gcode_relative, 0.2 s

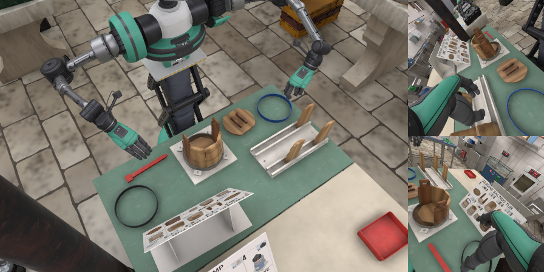R 371 -369 300, -7 15 -99, 91 42 0, 96, tips 15 -12 123, 21 106 124, 4 106 125, -13 107 122, -28 104 102. L 470 331 253, 0 5 -100, -18 98 5, 35, tips 15 -22 125, 23 -72 125, 7 -72 125, -10 -40 66, -21 -39 59. Base. Camera 1041 -443 1287, -48 26 -84, 53 85 -3

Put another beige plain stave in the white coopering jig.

T2 G91 G1 X12.1 Y16.1 Z0.2 A-0.1 B0.3 C14.9 S35.3
